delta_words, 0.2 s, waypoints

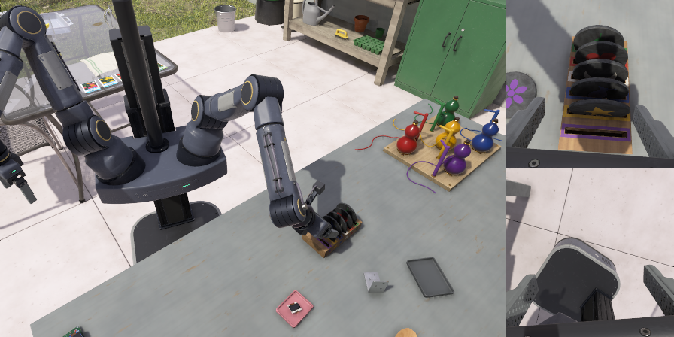R -690 729 680, 0 100 0, -86 0 51, 110. L 198 779 602, 52 74 42, 63 0 -77, 92. Base. Camera 1663, 0 68 73, 100 0 0

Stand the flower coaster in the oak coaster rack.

R right 0 L left 6 up 20 away 20 tipnear 6 tipleft 8
